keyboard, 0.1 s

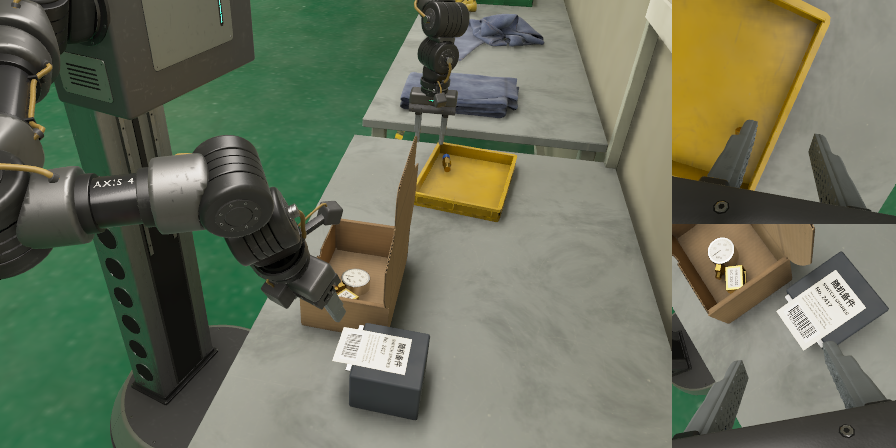R -29 550 608, 28 88 38, 80 1 -60, 69. L 234 620 1288, 0 100 0, -97 0 22, 48. Base. Camera 750, 0 57 82, 100 0 0

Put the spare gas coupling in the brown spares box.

L> d15 f1 w17 q1 x2
